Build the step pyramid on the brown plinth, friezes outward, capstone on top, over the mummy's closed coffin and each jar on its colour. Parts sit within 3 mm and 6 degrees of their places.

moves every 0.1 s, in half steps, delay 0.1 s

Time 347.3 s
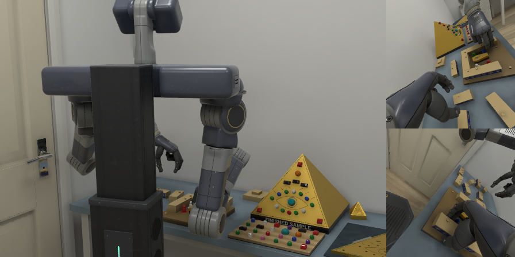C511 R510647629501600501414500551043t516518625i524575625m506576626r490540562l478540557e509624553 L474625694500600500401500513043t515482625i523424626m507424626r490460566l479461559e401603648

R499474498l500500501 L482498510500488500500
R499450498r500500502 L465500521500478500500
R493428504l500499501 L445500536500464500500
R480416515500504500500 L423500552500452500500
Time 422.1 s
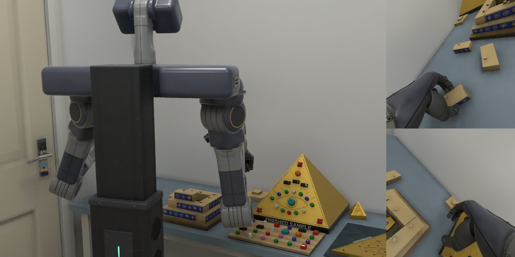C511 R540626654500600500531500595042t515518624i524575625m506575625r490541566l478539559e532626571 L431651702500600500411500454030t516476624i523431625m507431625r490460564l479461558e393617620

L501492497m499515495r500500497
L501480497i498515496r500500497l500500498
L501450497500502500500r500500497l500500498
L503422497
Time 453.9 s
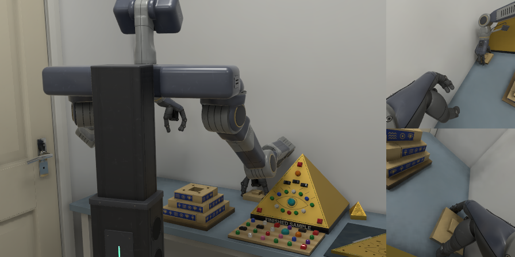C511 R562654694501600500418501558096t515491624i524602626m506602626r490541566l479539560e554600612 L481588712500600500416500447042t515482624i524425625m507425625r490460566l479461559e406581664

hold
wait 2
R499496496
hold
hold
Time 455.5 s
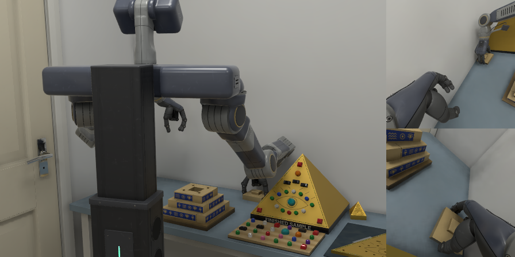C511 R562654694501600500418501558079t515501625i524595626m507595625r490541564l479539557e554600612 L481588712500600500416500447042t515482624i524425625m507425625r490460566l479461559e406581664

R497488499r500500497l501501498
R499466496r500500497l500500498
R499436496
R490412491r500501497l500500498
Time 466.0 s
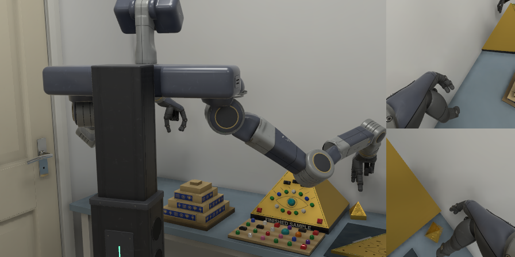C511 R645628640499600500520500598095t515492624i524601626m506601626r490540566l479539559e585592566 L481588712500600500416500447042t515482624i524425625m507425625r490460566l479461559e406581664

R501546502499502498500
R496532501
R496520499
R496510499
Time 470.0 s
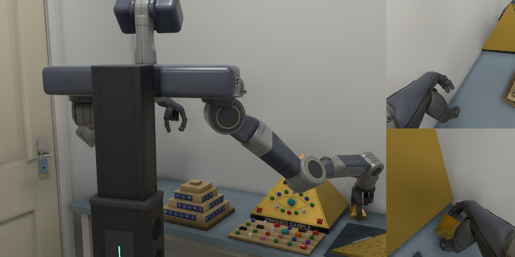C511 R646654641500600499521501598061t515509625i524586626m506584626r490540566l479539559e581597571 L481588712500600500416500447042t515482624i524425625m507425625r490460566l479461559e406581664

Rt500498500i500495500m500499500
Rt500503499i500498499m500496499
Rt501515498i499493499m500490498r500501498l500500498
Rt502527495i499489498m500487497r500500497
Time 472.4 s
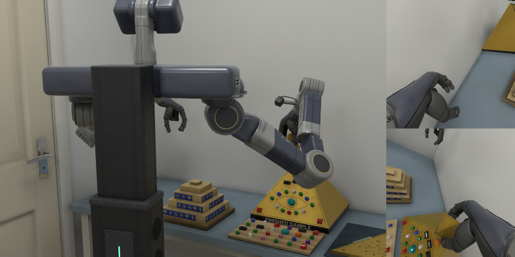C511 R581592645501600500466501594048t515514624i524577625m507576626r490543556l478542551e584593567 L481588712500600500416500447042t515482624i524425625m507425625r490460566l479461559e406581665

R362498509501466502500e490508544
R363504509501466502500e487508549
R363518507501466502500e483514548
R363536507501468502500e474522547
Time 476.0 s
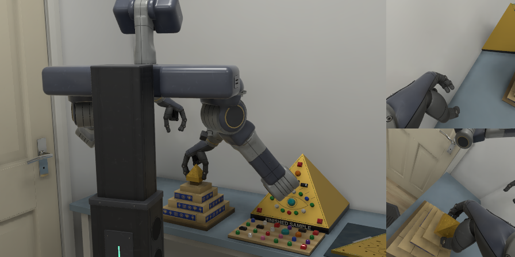C511 R502620650501600501414500552048t516514624i524577625m506576625r490543556l478542551e566608587 L481588712500600500416500447042t515482624i524425625m507425625r490460566l479461559e406581665

R497512499
R499516498
R501518497
R501512497
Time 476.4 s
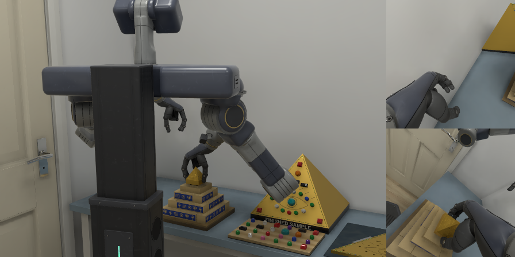C511 R502623650501600500414501551048t516514624i524577625m506576625r490543556l478542551e565609586 L481588712500600500416500446042t515482624i524425625m507425625r490460566l479461559e406581665

hold
R499500498
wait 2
Rt500513498i500494499m500493498
Rt500499500i500500501m500499500
Rt500499500i500502500m500501500
Rt500498500i500503500m500503500
Rt500497500i500504500m500504500
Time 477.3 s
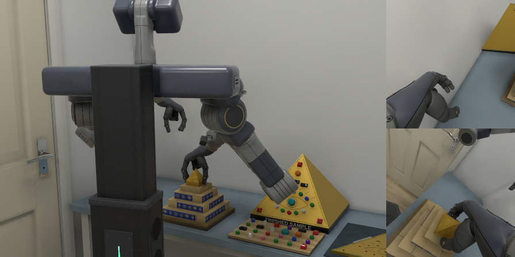C511 R501624650501600500414501551052t516512624i524578626m507578625r490543556l478542551e565610585 L481588712500600500416500446042t515482624i524425625m507425625r490460566l479461559e406581665

Rt500494500i500507500m500508500r500499502l500499501
Rt500496500r501497503l501498505
Rt500499500r500498506l500499504
Rr500499504l501498504
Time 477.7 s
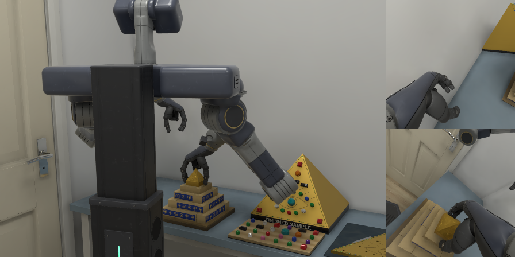C511 R502624650501600500414501551064t515507624i524585626m507585625r490541559l478540554e565610585 L481588712500600500416500447042t515482624i524425625m507425625r490460566l479461559e406581665

Rl501499504
R499494498r500500502l501500504
R499486498r500500502
R499466498r500500502
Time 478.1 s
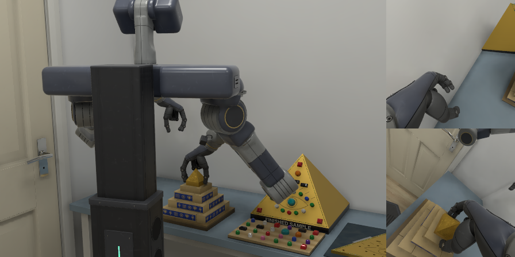C511 R501623650501600500414501551064t515508624i524586626m507586625r490540563l479539558e565610585 L481588712500600500416500447042t515482624i524425625m507425625r490460566l479461559e406581665

R499440498r500500502l500500501e522466539
R503424497r500500502e526456546
R507422496e522456545
R520440491
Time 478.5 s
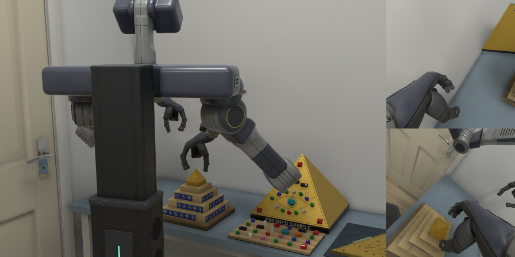C511 R502610650502600501414501551064t515508624i524586626m507586625r490540565l479539560e569603592 L481588712500600500416500446042t515482624i524425625m507425625r490460566l479461559e406581664

R543466483
R572486475
R596496467
R606498464
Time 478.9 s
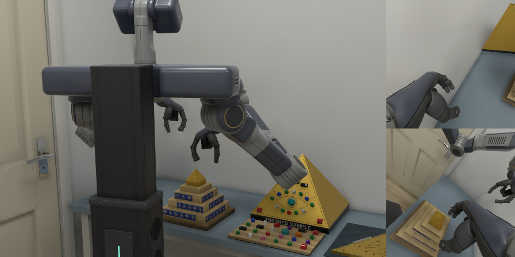C511 R514603646501600501414501551064t515508624i524586626m507586625r490540566l479539560e573600591 L481588712500600500416500447042t515482624i524425625m507425625r490460566l479461559e406581664

R602498465e520502430
R585502471e527486436
R559506480e522484452
R532508489e510494473
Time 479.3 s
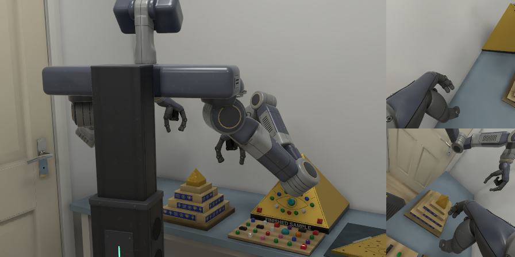C511 R534603639501600501414500551064t515508624i524586626m507586625r490540566l479539560e577601574 L481588712500600500416500446042t515482624i524425625m507425625r490460566l479461559e406581664

R513508495
R501506497
hold
R499500498
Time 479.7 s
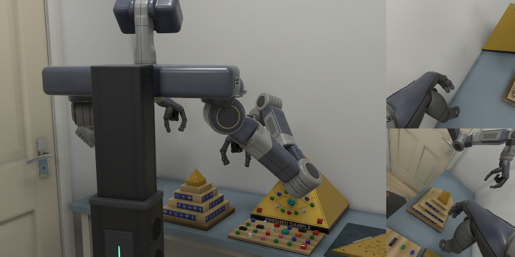C511 R537605638501600500414501551064t515508624i524586626m507586625r490540566l479539560e578601570 L481588712500600500416500446042t515482624i524425625m507425625r490460566l479461559e406581664

R499500498
hold
hold
hold
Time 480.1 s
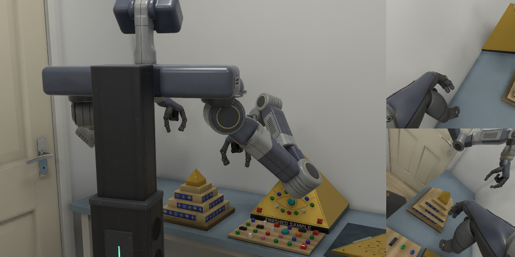C511 R538605638501600500414501551064t515508624i524586626m507586625r490540566l479539560e578601570 L481588712500600500416500447042t515482624i524425625m507425625r490460566l479461559e406581664

hold
hold
hold
hold
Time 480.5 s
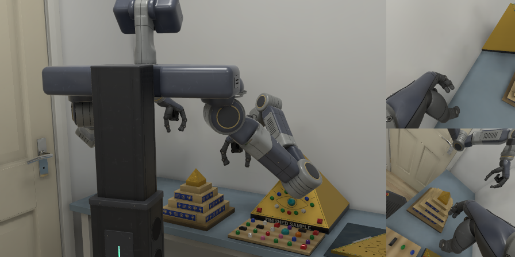C511 R537605638501600500414501551064t515508624i524586626m507586625r490540566l479539560e578601570 L481588712500600500416500447042t515482624i524425625m507425625r490460566l479461559e406581664

done
